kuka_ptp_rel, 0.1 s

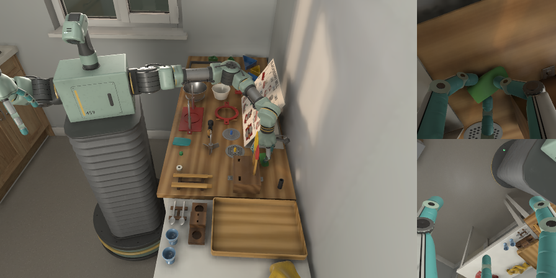R joints 137 44 -88 110 -98 140 111, 322 -206 416, 0 0 -100, 0 100 0, 142, tips 0 -82 147, 71 41 147, -71 41 147. L joints 110 97 -121 82 -113 85 -44, 313 679 19, 12 -1 -99, 99 -8 12, 32, tips 0 21 145, 23 -11 146, -23 -11 146. Torso joints 371. Base. Camera 1138 229 959, -72 16 -67, 23 97 0

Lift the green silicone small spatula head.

R: PTP_REL {A1 0.00, A2 -0.05, A3 0.04, A4 0.01, A5 0.02, A6 0.00, A7 0.06}
L: PTP_REL {A1 -0.01, A2 0.00, A3 -0.01, A4 -0.05, A5 0.05, A6 -0.03, A7 -0.05}
L: GRIP(17.3)
L: SET_thumb({thumb_x 0.0, thumb_y 3.6, thumb_z 0.1})
L: SET_index({index_x 3.7, index_y -2.3, index_z 1.1})
L: SET_middle({middle_x -4.2, middle_y -1.8, middle_z 0.9})
